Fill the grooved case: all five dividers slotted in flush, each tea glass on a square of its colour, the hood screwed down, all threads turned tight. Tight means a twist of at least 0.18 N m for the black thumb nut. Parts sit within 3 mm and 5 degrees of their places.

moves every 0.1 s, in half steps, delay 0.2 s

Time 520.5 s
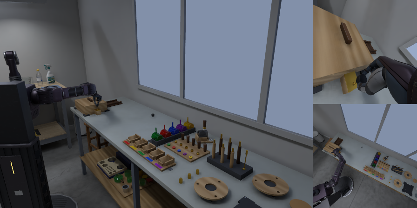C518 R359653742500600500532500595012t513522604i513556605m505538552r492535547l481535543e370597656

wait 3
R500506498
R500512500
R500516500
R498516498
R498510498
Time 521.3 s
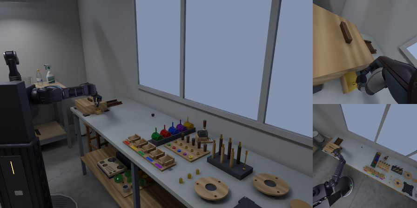C518 R360655742500600500532500595012t513522604i513556605m505538552r492535547l481535543e370598656

R498502498
hold
hold
hold
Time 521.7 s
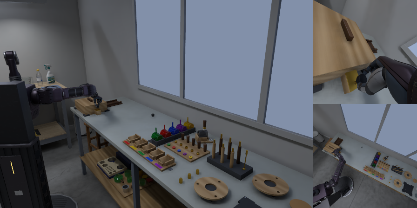C518 R360657742500600500532500595012t513522604i513556605m505538552r492535547l481535543e370599656

hold
hold
R498504498
R498512498
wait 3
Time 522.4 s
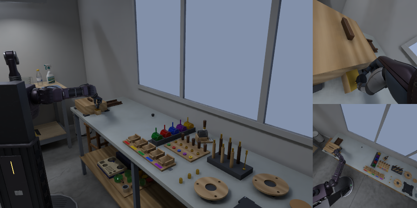C518 R360659742500600500532500595012t513522604i513556605m505538552r492535547l481535543e370600656

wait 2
R498502498
R498506498
R498506498500506498500
R498504500500512498500
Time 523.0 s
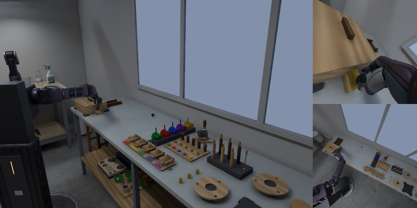C518 R360660742500600500532500595012t513522604i513556605m505538552r492535547l481535543e369600656

R498502500500520500500e489496509
R498498498500524500500
R498498498500528500500
R498498498500526500500
